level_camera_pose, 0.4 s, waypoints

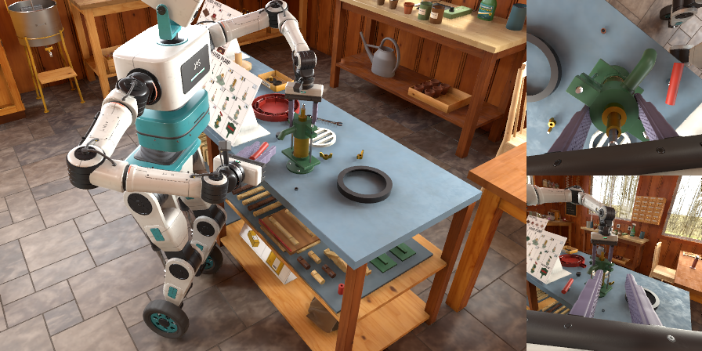R -4 700 1087, 46 14 88, 89 0 -46, 40. L 136 859 1482, 0 100 0, -98 0 21, 70. Base. Camera 1037, -1 59 81, 100 1 0
R499675522546514588589500454040 L534715621500600500402500521070 B500500500

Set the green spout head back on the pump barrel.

L534715621500600500402500521090
